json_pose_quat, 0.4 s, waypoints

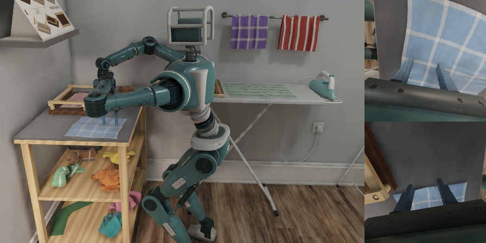R 497 12 81, 0 -1 -100, -96 -29 1, 51. L 384 167 32, 1 0 -100, 95 30 0, 52. Base. Camera -397 1448 660, 27 -88 -39, -95 -31 3
{"right": {"position": [0.497, 0.012, 0.081], "rotation": [0.004, 0.804, -0.594, 0.000], "gripper": 0.051}, "left": {"position": [0.384, 0.167, 0.032], "rotation": [0.002, 0.590, 0.808, 0.001], "gripper": 0.052}, "base": [0.000, 0.000, 0.000]}

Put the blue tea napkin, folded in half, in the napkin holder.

{"right": {"position": [0.479, 0.080, 0.044], "rotation": [0.001, 0.796, -0.605, 0.000]}, "left": {"position": [0.422, 0.239, 0.038], "rotation": [0.002, 0.603, 0.797, -0.001]}}
